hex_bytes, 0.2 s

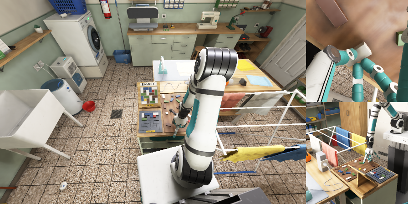R 209 834 428, 0 100 0, 99 0 -14, 12, tips 0 -13 147, 102 -33 138, 7 12 146, -7 12 146, -102 -33 139. Base. Camera 885, 0 78 63, 100 0 0

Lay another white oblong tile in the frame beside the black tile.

8765E67708018047ADFFF8008237E48008008007EE7E27EF8127EF7EE7FD7FA7F4800800800
